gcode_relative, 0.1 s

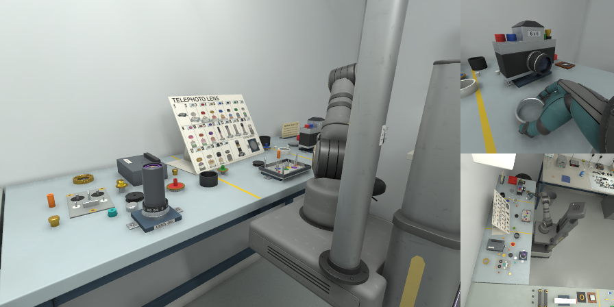R 299 -430 11, 61 35 -71, 50 -86 0, 34, tips 13 7 105, 13 70 106, 5 37 60. Base. Camera -226 589 314, 74 -62 -27, -64 -77 2

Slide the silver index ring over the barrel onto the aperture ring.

G91 G1 X1.6 Y3.4 Z12.1 A0.1 B0.0 C1.0 S18.8
M100 (thumb) -0.1 1.2 -0.2
